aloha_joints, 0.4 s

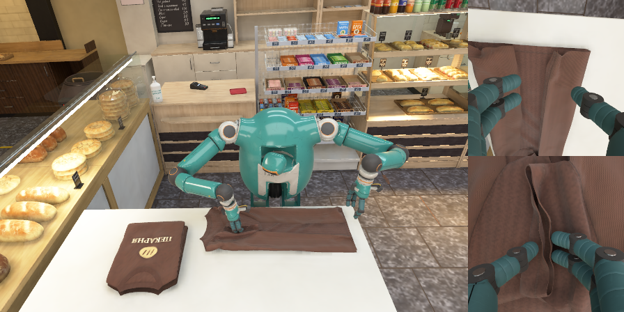R joints 44 57 -38 119 82 -94 61, 344 -192 872, -13 21 -97, 99 1 -14, 14, tips 0 -17 146, 12 14 147, -12 14 147. L joints 45 72 -20 119 -87 103 52, 373 296 995, 1 -14 -99, 100 1 1, 55, tips 0 37 145, 12 -35 147, -12 -35 147. Torso joints 485. Base. Camera 1369 -116 1910, -84 -6 -54, -4 100 -5
[0.778, 1.265, -0.346, 2.077, -1.524, 1.796, 0.903, 0.43, 0.000, 0.037, 0.145, 0.012, -0.035, 0.147, -0.012, -0.035, 0.147, 0.761, 1.000, -0.668, 2.072, 1.425, -1.649, 1.057, 0.11, 0.000, -0.017, 0.146, 0.012, 0.014, 0.147, -0.012, 0.014, 0.147, 0.485, 0.000, 0.000, 0.000]

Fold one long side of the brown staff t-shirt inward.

[0.778, 1.265, -0.346, 2.077, -1.524, 1.796, 0.903, 0.44, 0.000, 0.037, 0.145, 0.012, -0.035, 0.147, -0.012, -0.036, 0.147, 0.761, 1.000, -0.668, 2.072, 1.425, -1.649, 1.057, 0.00, 0.000, -0.009, 0.146, 0.012, 0.006, 0.147, -0.012, 0.005, 0.147, 0.485, 0.000, 0.000, 0.000]
